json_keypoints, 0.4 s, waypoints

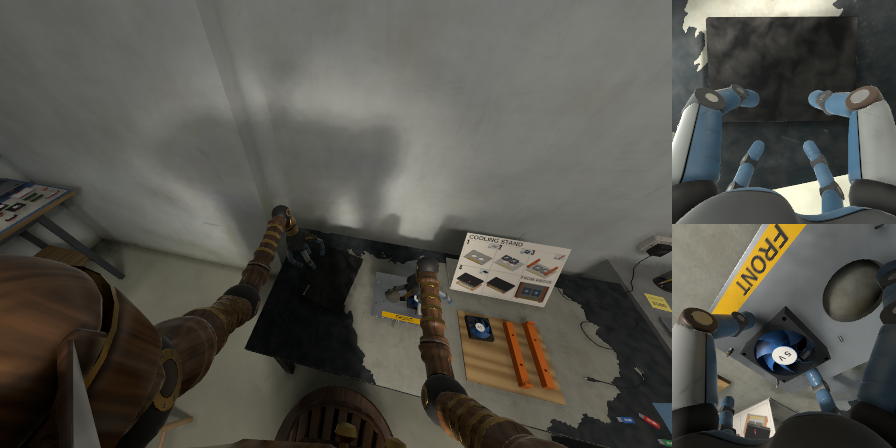R 647 -250 32, 2 -13 -99, 100 1 2, 113, tips 0 -66 178, 140 0 161, 0 67 179, -140 0 161. L 703 286 113, -9 -41 -91, -82 -48 30, 100, tips 0 60 179, 59 0 179, 0 -59 179, -59 0 179. Base. Camera 115 19 1050, 66 15 -74, 23 -97 0
{"right": {"points": [644.3, -234.1, 151.5, 580.7, -250.1, 31.0, 713.5, -248.9, 34.0], "thumb": [0.0, -65.5, 178.2], "index": [139.6, 0.0, 160.7], "middle": [0.0, 67.0, 179.3], "ring": [-139.6, 0.0, 160.7]}, "left": {"points": [713.1, 335.8, 221.4, 653.5, 257.2, 130.6, 751.9, 315.0, 94.7], "thumb": [0.0, 59.8, 178.9], "index": [59.5, 0.0, 179.1], "middle": [0.0, -59.5, 179.1], "ring": [-59.5, 0.0, 179.1]}, "base": [0.0, 0.0, 0.000]}

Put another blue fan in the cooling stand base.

{"right": {"points": [643.2, -237.8, 192.1, 578.8, -253.9, 71.6, 713.3, -252.7, 74.6], "thumb": [0.0, -67.5, 179.2], "index": [139.7, 0.0, 160.9], "middle": [0.0, 66.8, 179.4], "ring": [-139.7, 0.0, 160.9]}, "left": {"points": [713.1, 335.8, 221.5, 653.3, 257.2, 130.6, 751.9, 315.2, 94.7], "thumb": [0.0, 59.8, 179.0], "index": [59.8, 0.0, 179.1], "middle": [0.0, -59.8, 179.1], "ring": [-59.8, 0.0, 179.1]}, "base": [-0.1, -0.1, 0.000]}
